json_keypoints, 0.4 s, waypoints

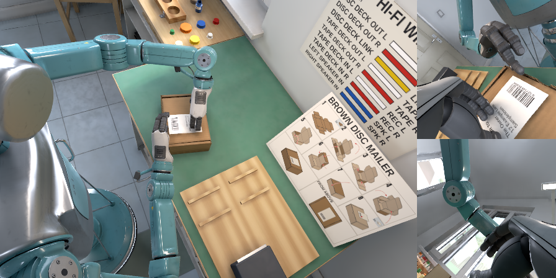R 455 82 896, 55 77 -32, 6 34 94, 35, tips 15 22 124, 21 72 126, 4 72 125. L 559 63 868, 0 -1 -100, 46 89 -1, 27, tips 12 -24 125, 21 -66 126, 4 -66 125. Base. Camera 287 -311 1660, 32 33 -89, 87 -46 14
{"right": {"points": [389.5, -10.8, 934.6, 453.7, 72.5, 870.6, 456.8, 91.5, 922.3], "thumb": [15.0, 22.0, 124.3], "index": [20.9, 72.1, 125.5], "middle": [3.9, 72.3, 125.4]}, "left": {"points": [558.7, 64.3, 988.3, 569.7, 83.9, 868.1, 548.1, 42.0, 868.6], "thumb": [11.7, -24.0, 124.8], "index": [20.8, -66.1, 125.7], "middle": [4.2, -66.1, 124.7]}, "base": [0.0, 0.0, 0.000]}

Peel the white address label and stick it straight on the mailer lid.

{"right": {"points": [362.2, -35.1, 962.7, 425.8, 45.6, 891.3, 429.8, 70.0, 957.6], "thumb": [15.0, 14.2, 124.3], "index": [21.0, 80.0, 125.6], "middle": [3.9, 80.1, 125.4]}, "left": {"points": [519.7, 78.6, 981.7, 531.5, 100.8, 861.3, 506.8, 53.0, 862.1], "thumb": [14.5, -17.9, 125.9], "index": [20.8, -66.2, 124.9], "middle": [4.2, -66.2, 124.7]}, "base": [0.1, -0.1, 0.000]}
